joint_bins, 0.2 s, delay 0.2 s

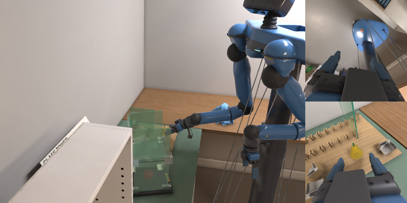R joints 4 -22 104 -42 -44 57, 423 -342 72, 61 -51 -61, -64 -77 0, 78. L joints 1 -50 143 0 -100 -1, 117 216 137, -12 0 -99, 0 -100 0, 94. Torso joints 806. Base. Camera 790 1391 1060, -13 -91 -40, -99 13 2

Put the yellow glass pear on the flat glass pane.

135 137 113 128 137 126 213 128 128 128 128 128 128 255 128 128 128 128
